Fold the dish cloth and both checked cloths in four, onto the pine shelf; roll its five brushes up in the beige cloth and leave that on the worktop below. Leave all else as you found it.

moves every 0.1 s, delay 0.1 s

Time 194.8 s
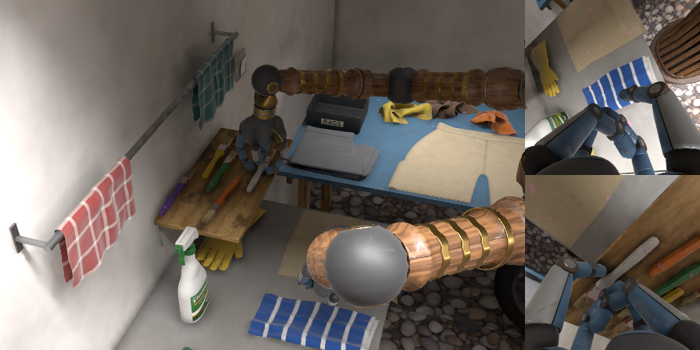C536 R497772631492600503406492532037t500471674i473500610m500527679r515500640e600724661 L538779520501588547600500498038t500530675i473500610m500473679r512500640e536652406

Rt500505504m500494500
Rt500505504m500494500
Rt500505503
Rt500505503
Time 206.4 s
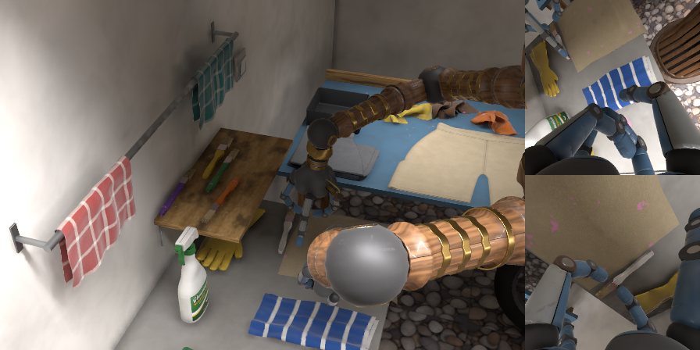C536 R530806618488599502403488521030t500475663i646500657m500525663r357500660e626730673 L538779520501588547600500498038t500530675i473500610m500473679r512500640e536652406

R498505501
R498504500
R498504500
R498504501
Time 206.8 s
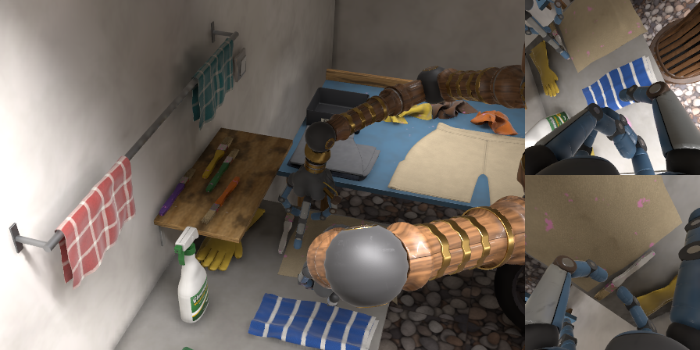C536 R529808618488599502403488521030t500475663i646500657m500525663r357500660e625730672 L538779520501588547600500498038t500530675i473500610m500473679r512500640e536652406

R498503501
R498503500
R499503500
hold
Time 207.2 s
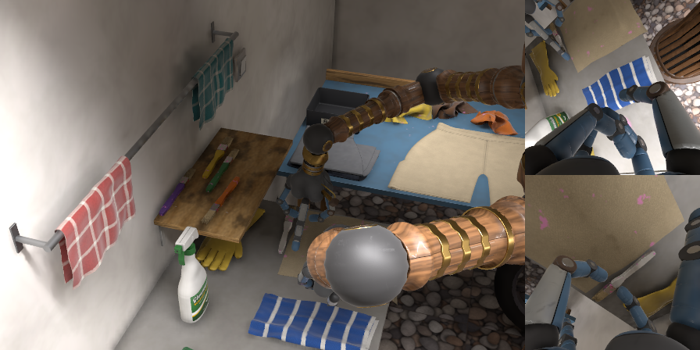C536 R528810619488599502403488521030t500475663i646500657m500525663r357500660e625731672 L538779520501588547600500498038t500530675i473500610m500473679r512500640e536652406

hold
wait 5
R500500500
R499502500500500501500
R499504500
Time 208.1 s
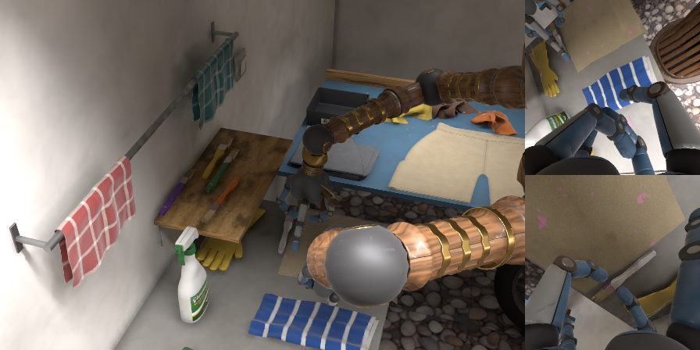C536 R527811619488599502403488521030t500475663i646500657m500525663r357500660e624732672 L538779520501588547600500498038t500530675i473500610m500473679r512500640e536652406

R499505501
R498504501500500501500
R498504500
R499504500501500501500
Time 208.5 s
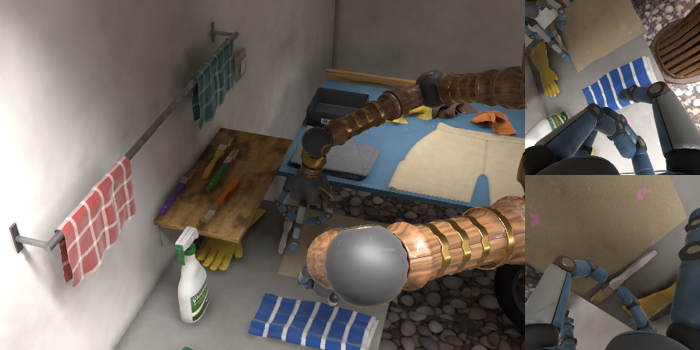C536 R526813619487599502403487521030t500475663i646500657m500525663r357500660e625733671 L538779520501588547600500498038t500530675i473500610m500473679r512500640e536652406

R498504501
R498503501500500501500
R498503500
R498503501500500501500
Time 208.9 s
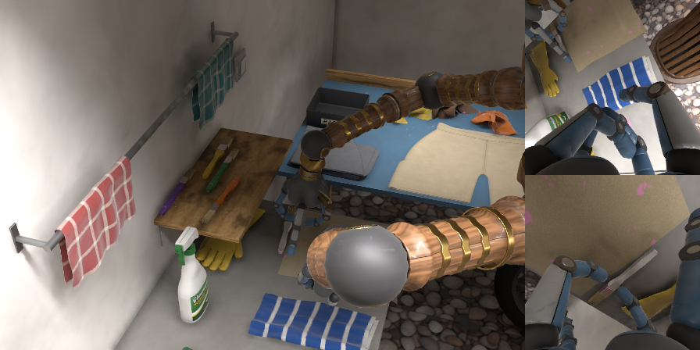C536 R525815619486599503403486521030t500475663i646500657m500525663r357500660e624734670 L538779520501588547600500498038t500530675i473500610m500473679r512500640e536652406

R497503501500500502500
R497503501
R497503501501500501500
R497503501
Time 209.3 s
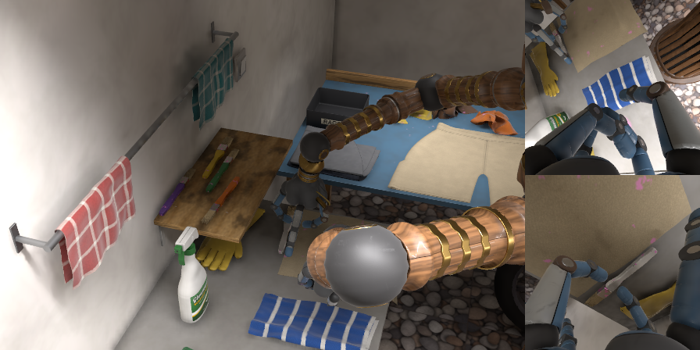C536 R523817620484599503404484521030t500475663i646500657m500525663r357500660e624735670 L538779520501588547600500498038t500530675i473500610m500473679r512500640e536652406

R497503500500500501500
R497502500
R497502500
R496502500
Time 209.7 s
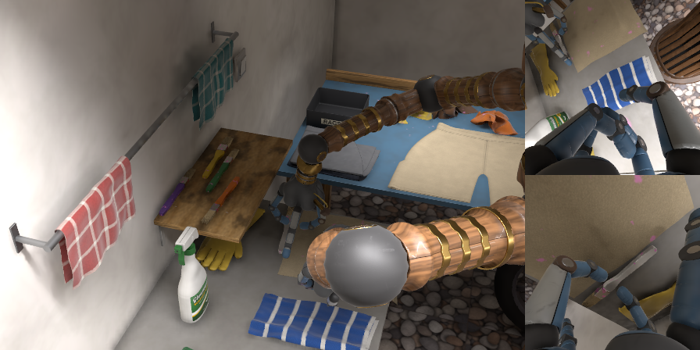C536 R521818620484599503404483521030t500475663i646500657m500525663r357500660e623736669 L538779520501588547600500498038t500530675i473500610m500473679r512500640e536652406

R496502500e492498498
R496501501
R496501501500500500500
R496501501
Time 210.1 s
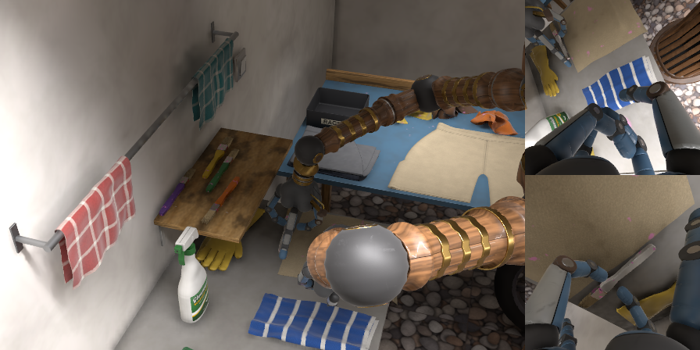C536 R519819621484599503404483521030t500475663i646500657m500525663r357500660e621735668 L538779520501588547600500498038t500530675i473500610m500473679r512500640e536652406

R496501501
R496501500500500499500
R497502500
R497503500500500499500
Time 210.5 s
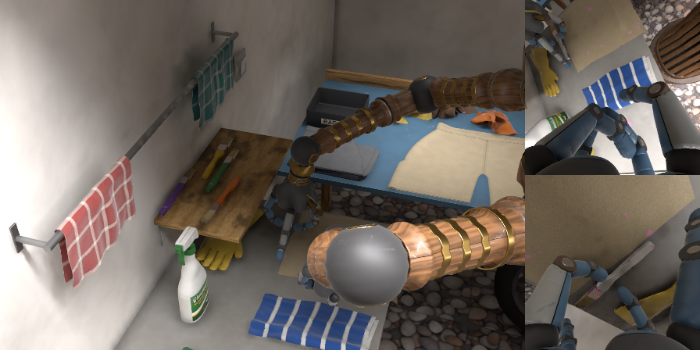C536 R517820621485599503403485521030t500475663i646500657m500525663r357500660e619735667 L538779520501588547600500498038t500530675i473500610m500473679r512500640e536652406

R498503501499500498500
R500503500499500497500
R500503500500500497500
R500502500500500497500
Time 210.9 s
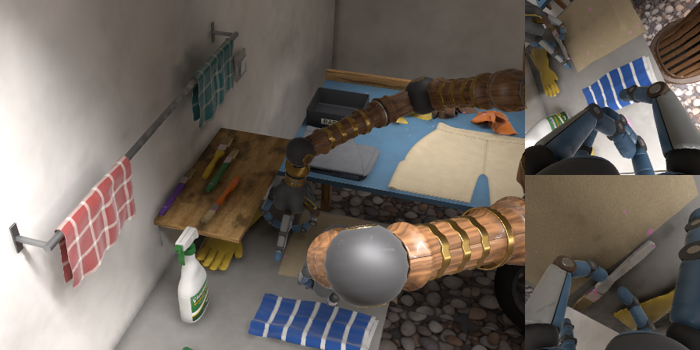C536 R516822621488599502403488521030t500475663i646500657m500525663r357500660e617735666 L538779520501588547600500498038t500530675i473500610m500473679r512500640e536652406

R501502500499500497500
R501502500499500497500
hold
R501501500500500499500
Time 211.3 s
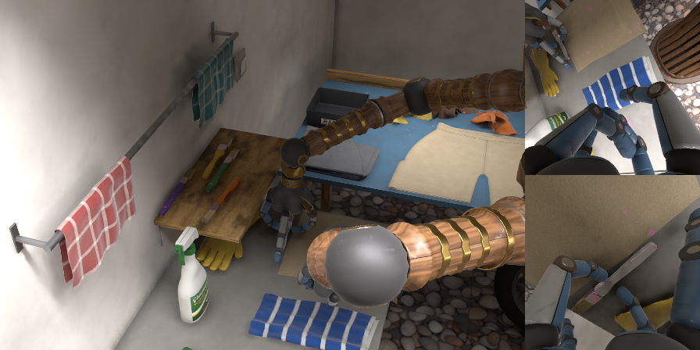C536 R516823621493600501403493521030t500475663i646500657m500525663r357500660e614735664 L538779520501588547600500498038t500530675i473500610m500473679r512500640e536652406

R501500500500500499500
hold
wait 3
R501500500
hold
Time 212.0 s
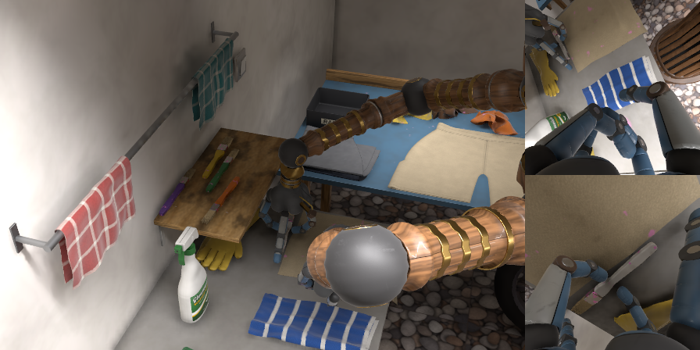C536 R515824621494600501402494521030t500475663i646500657m500525663r357500660e613735664 L538779520501588547600500498038t500530675i473500610m500473679r512500640e536652406

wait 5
R501500500
hold
hold
hold
Rt500505500m500495500r497500497
hold
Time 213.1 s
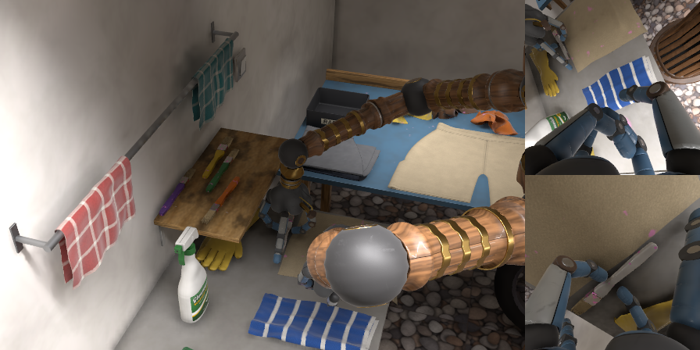C536 R515824621494600501402494521030t500475663i646500657m500525663r357500660e613735664 L538779520501588547600500498038t500530675i473500610m500473679r512500640e536652406

Rt500505500m500495500
Rt500505500m500495500
Rt500505500m500495500
Rt500505500m500495500
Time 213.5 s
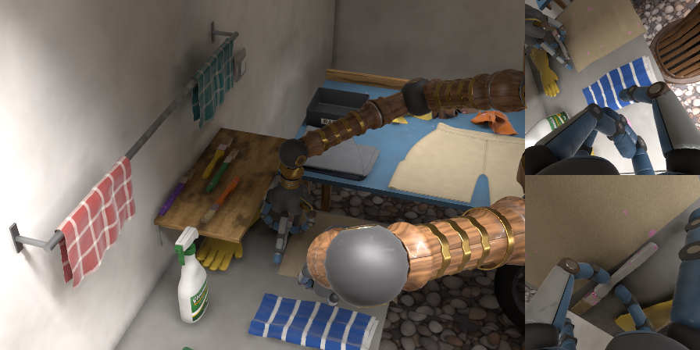C536 R515824621494600501402494521019t500481663i646500657m500519663r358500661e613735664 L538779520501588547600500498038t500530675i473500610m500473679r512500640e536652406

Rt500505500m500495500
Rt500501499m500499499
Rt500502497i498500502m500496496r499500499
Rt500503496i493500506m500494495r503500502
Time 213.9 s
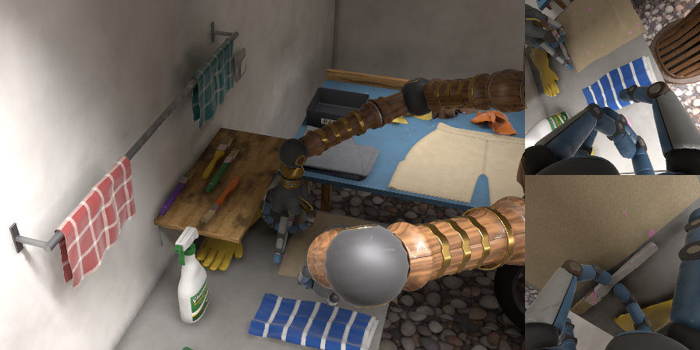C536 R515824621494600501402494521012t500485664i646500657m500516664r358500661e613735664 L538779520501588547600500498038t500530675i473500610m500473679r512500640e536652406

Ri492500507r506500505
Rt500504498i492500507r506500504
Ri492500506r503500502
Rr502500501
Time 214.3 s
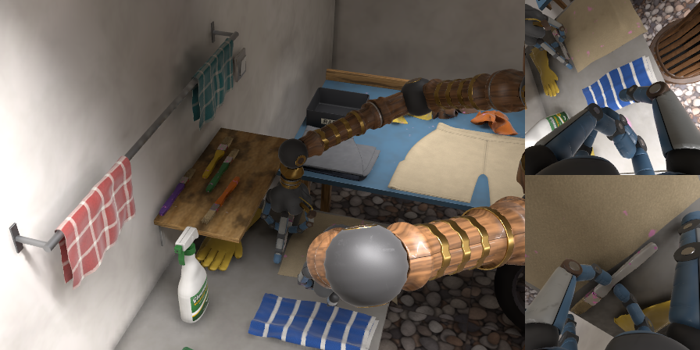C536 R515824621494600501402494521013t500484663i639500664m500516663r365500667e613735664 L538779520501588547600500498038t500530675i473500610m500473679r512500640e536652406

hold
R501500500i495500503r498500498
Ri494500504
hold
Ri495500503
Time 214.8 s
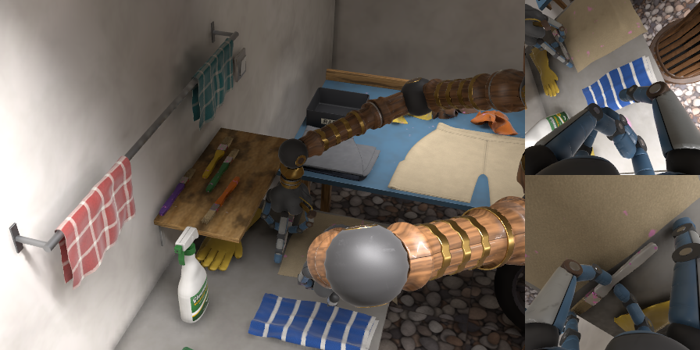C536 R515824621494600501402494521013t500484663i630500670m500517663r371500671e613735664 L538779520501588547600500498038t500530675i473500610m500473679r512500640e536652406

hold
hold
Ri498500501
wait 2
Rt500502499m500497498r500501500
Rt500500499i501500500m500499500r499500500
Rt500499500m500501500
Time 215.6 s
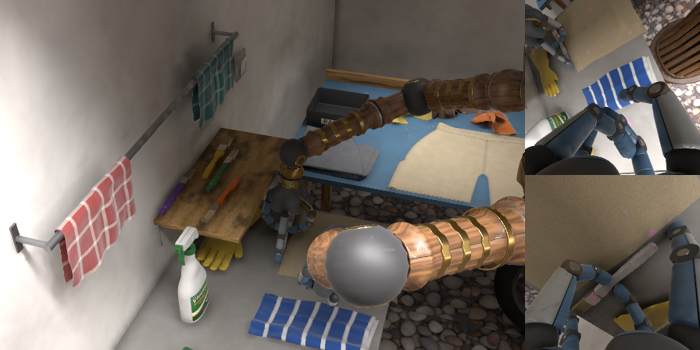C536 R515824621494600501402494521013t500484663i625500673m500517663r371500671e613735664 L538779520501588547600500498038t500530675i473500610m500473679r512500640e536652406

Rt500498500m500502500
Rt500497500i501500499m500503500r498500499
Rt500496500i502500499m500504500r502500501
Rt500493500i507500495m500507500r494500496
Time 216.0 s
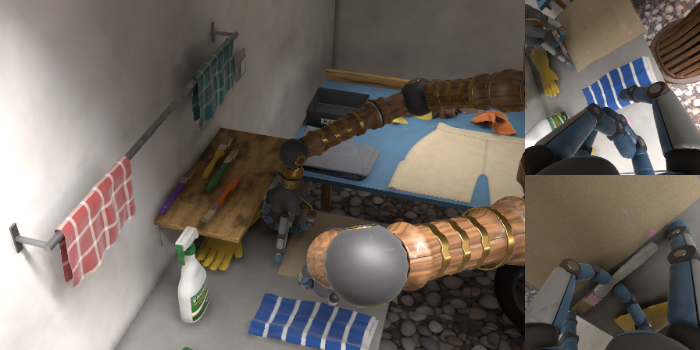C536 R515824621494600501402494521016t500483663i627500672m500518663r370500670e613735664 L538779520501588547600500498038t500530675i473500610m500473679r512500640e536652406

Rt500494500i512500491r493500495
Ri512500491r480500484
Ri513500490r488500490
Rr491500493
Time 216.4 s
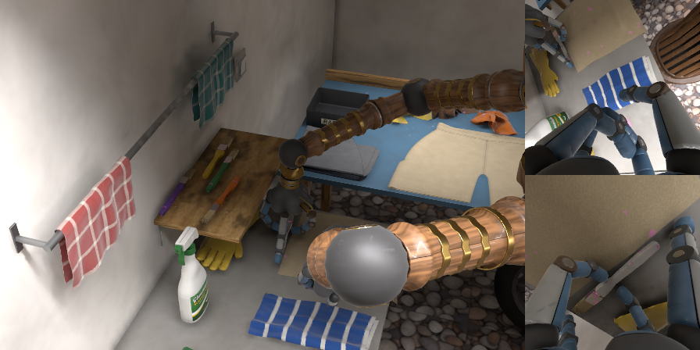C536 R515824621494600501402494521029t500476663i635500667m500525663r359500662e613735664 L538779520501588547600500498038t500530675i473500610m500473679r512500640e536652406

Ri508500493
Rr498500498
hold
Ri503500497
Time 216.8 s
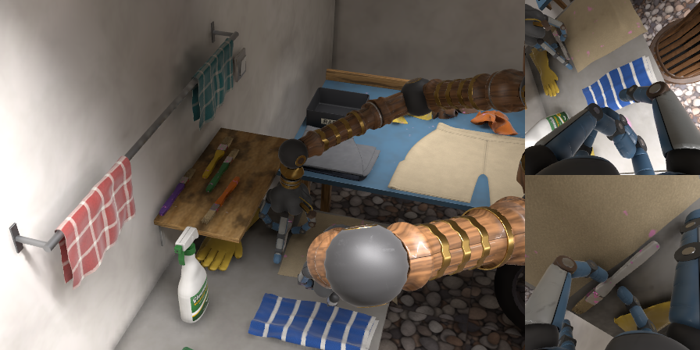C536 R515824621494600501402494521030t500475663i644500660m500525663r355500659e613735664 L538779520501588547600500498038t500530675i473500610m500473679r512500640e536652406

Rr496500497
hold
Ri504500497r497500497
hold
